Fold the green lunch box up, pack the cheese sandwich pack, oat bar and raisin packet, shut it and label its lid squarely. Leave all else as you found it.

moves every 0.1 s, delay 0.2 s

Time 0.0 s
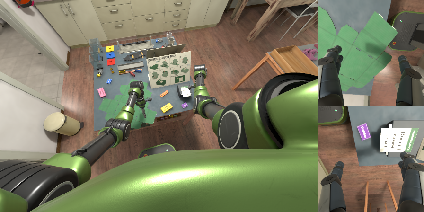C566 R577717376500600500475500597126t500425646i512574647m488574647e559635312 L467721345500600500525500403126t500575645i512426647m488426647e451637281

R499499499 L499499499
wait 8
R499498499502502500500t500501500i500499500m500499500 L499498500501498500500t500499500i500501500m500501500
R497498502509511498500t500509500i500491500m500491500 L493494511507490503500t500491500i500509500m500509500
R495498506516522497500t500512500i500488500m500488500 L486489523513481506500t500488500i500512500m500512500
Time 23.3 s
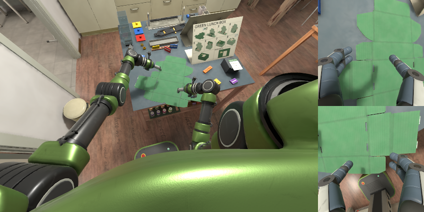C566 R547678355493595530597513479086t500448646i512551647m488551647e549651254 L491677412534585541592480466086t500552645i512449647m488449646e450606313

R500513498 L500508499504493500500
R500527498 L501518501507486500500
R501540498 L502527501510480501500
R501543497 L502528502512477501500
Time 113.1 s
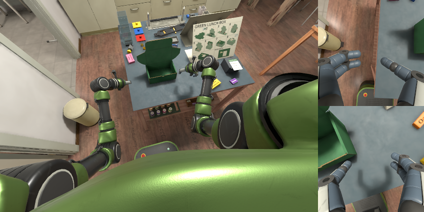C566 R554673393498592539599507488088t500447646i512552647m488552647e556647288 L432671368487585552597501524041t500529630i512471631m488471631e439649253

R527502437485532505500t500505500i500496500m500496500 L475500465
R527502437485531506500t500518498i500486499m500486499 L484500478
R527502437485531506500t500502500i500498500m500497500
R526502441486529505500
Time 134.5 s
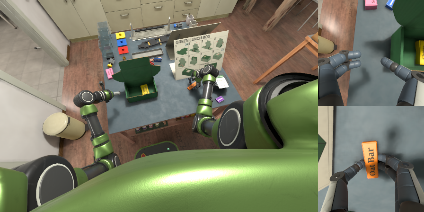C566 R569697386499600500563500423026t500479645i512522646m488522647e558646289 L418671349486585551597501525040t500529630i512472631m488472631e440651240

R457463492500496500500 L458489454503484502500
R445467490500495500500 L462489455502485502500
R438469489500494500500 L473491467501489501500
R434471488500494500500 L485494480
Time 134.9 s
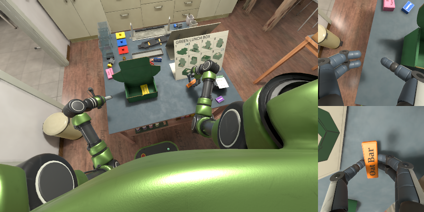C566 R563686385499600500565500424026t500479645i512522646m488522647e556646289 L405668337477583551592501539040t500529630i512472631m488472631e444651232

R433471488500494500500
R433472488500494500500 L498499497
R433473488500494500500
R432475487500493501500
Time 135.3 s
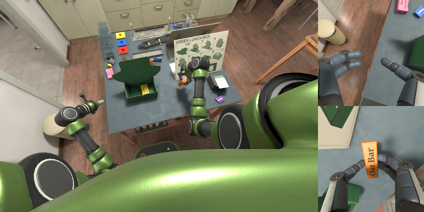C566 R543677382500600500569500428026t500479645i512522646m488522647e552647287 L398666329472582549588501547040t500529630i512472631m488472631e447651228

R431478487500493501500
R430482487500493501500
R429487487500494500500
R429492487500494500500
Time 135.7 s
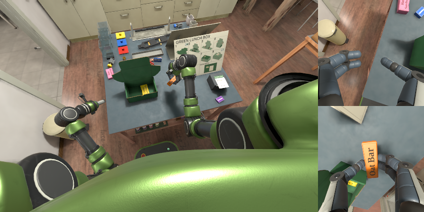C566 R522669379500600500574500433026t500479645i512522646m488522647e547647288 L398666328472582549588502548040t500529630i512472631m488472631e447651228

R429497487500494501500
R429502486500494501500
R429505486500494501500
R428507487500494501500
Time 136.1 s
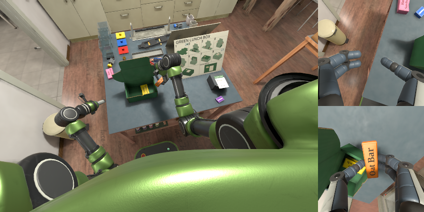C566 R500666375501600500578500438026t500479645i512522646m488522647e540646290 L398666328472582549588502548040t500529630i512472631m488472631e447651228

R429508487500494501500
R430508487500494501500
R435508487500494500500
R442507489500495500500
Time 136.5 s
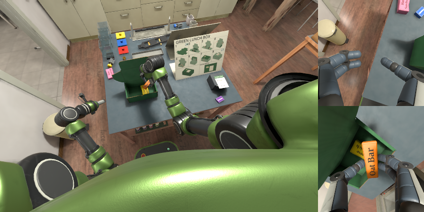C566 R478668371500600500582500443026t500479645i512522646m488522647e533644292 L398666328472582549588502548040t500529630i512472631m488472631e447651228

R455506491500496500500
R468504493500497501500
R482502496
hold
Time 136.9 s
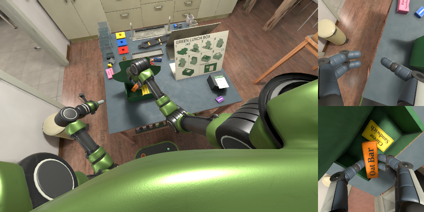C566 R459671368501600500585499448026t500479645i512522646m488522647e525641294 L398666328472582549588502548040t500529630i512472631m488472631e448651228

hold
R500499499
hold
hold
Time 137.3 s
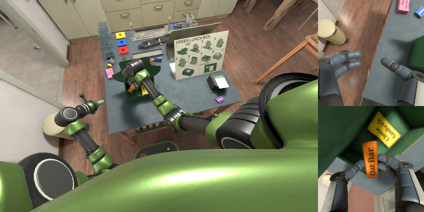C566 R454671367500600500586500449026t500479645i512522646m488522647e523640295 L398666328472582549588501548040t500529630i512472631m488472631e448651228

hold
hold
R502499499 L502499499
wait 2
Rt500505499m500494498
L501499500
hold
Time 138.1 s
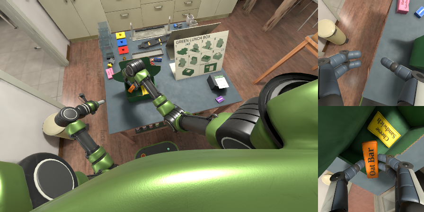C566 R455671367500600500586500449026t500479645i512522646m488522647e523640295 L399666328472582549588502548040t500529630i512472631m488472631e448651228

hold
R500515503
R500530505
R500544505
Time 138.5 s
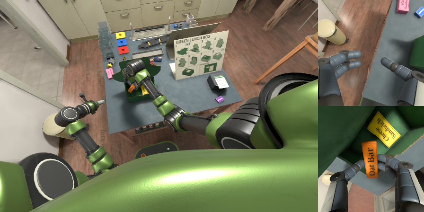C566 R455671367500600500586500449026t500478646i512522646m488521646e523640295 L399666328472582549588501548040t500529630i512472631m488472631e448651228

R501549503
R501546501
R501540500
R501533500
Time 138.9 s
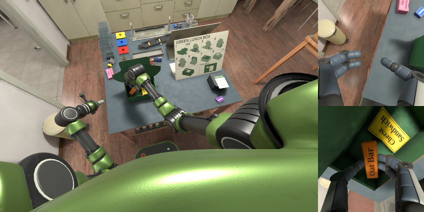C566 R454684369500600499586500449026t500478646i512522646m488521646e524641294 L399666328472582549588501548040t500529630i512472631m488472631e448651228

R501527499
R501519499
hold
hold
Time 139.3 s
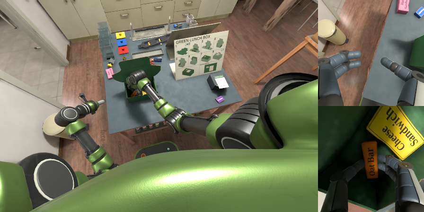C566 R454695369500600499586500449026t500478646i512522646m488521646e524641293 L399666328472582549588501548040t500529630i512472631m488472631e448651228

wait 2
Rt500505499i500496499m500496499
Rt500502500i500499500m500499500
Rt500499500i500501500m500501500
Rt500498500i500502500m500502500
Rt500496500i500503500m500503500
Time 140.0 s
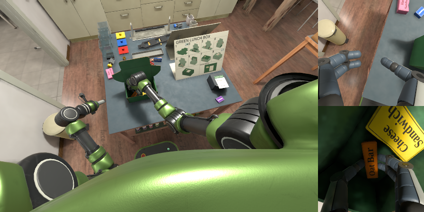C566 R454697369500600500586500449027t500478646i512522646m488522647e525641293 L399666328472582549588501548040t500529630i512472631m488472631e448651228

Rt500496500i500504500m500504500
Rt500493500i500505500m500505500
Rt500493499
Rt500497500
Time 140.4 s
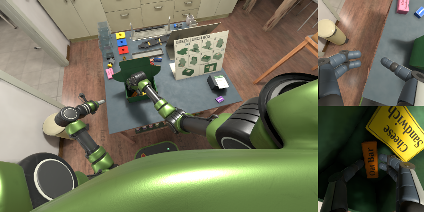C566 R454697369500600500586500449033t500475646i512525647m488525647e525641293 L399666328472582549588501548040t500529630i512472631m488472631e448651228

hold
R500497500t500501500
R500487500
R501475499
R501461498
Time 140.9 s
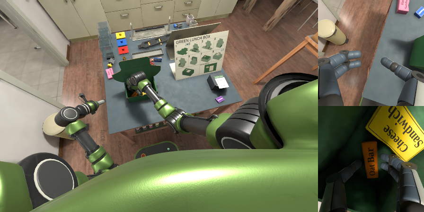C566 R454697369500600500586500449042t500470646i512529647m488529647e525641293 L399666328472582549588501548040t500529630i512472631m488472631e448651228

R502450496
R502442494
R502440493
R502454494
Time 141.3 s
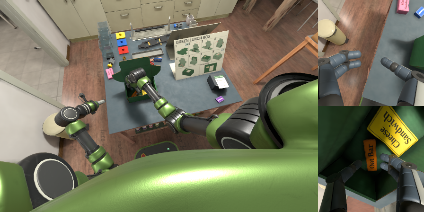C566 R455687369500600500586500449042t500470645i512529647m488529647e524641293 L399666328472582549588501548040t500529630i512472631m488472631e448651228

hold
hold
hold
hold
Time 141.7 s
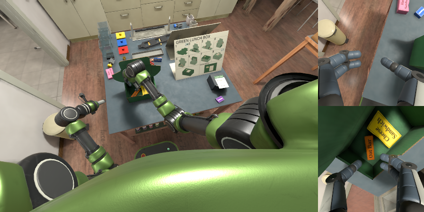C566 R455672367500600500586500449042t500470645i512529647m488529647e523640294 L399666329472582549588501548040t500529630i512472631m488472631e448651228

hold
R527500498500503500500t500492500i500508500m500508500
R553500496500505500500
R577501494500507500500t500493500i500507500m500507500
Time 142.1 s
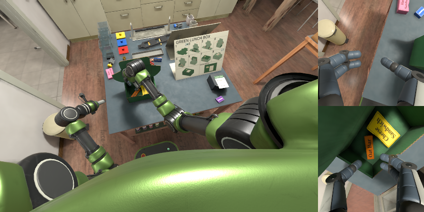C566 R455671367500600500586500449042t500470645i512529647m488529647e523640294 L399666328472582549588501548040t500529630i512472631m488472631e448651228

R586501493500508500500
R589501493500508500500
R588502493500508500500
R588502493500508499500
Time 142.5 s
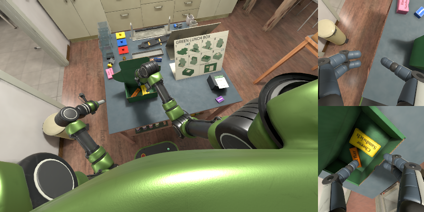C566 R477672366499600500582500443057t500462646i512537647m488536647e533645288 L399666328472582549588501548040t500529630i512472631m488472631e447651228

R588502492500508499500
R588501492500508499500
R588501492500508499500
R588501493500508499500
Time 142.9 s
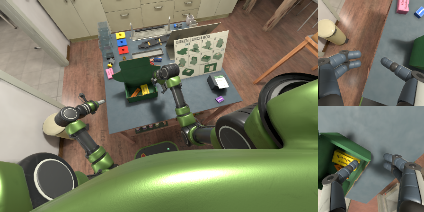C566 R504672364499600500577501436058t500462646i512537647m488537647e544649278 L399666329472582549588501548040t500529630i512472631m488472631e447651228

R588501493500508499500
R588502493500508499500
R588502493500508499500
R588502493500508499500
